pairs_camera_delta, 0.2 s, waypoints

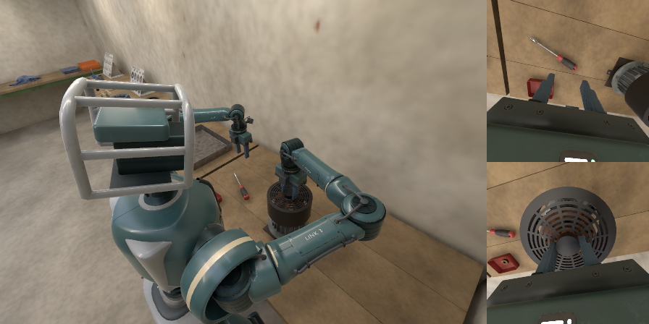R 177 119 851, 8 78 62, 64 43 -64, 41. L -3 -43 1057, 11 79 61, 64 41 -65, 50. Base. Camera 869, -10 -79 -61

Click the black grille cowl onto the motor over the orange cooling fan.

R: position x=+0 y=+0 z=+0 rotation rx=+0.0 ry=+0.8 rz=+0.3 grip=-9 | L: position x=-1 y=+1 z=+0 | base forward=+0 left=+0 turn_left=+0.0
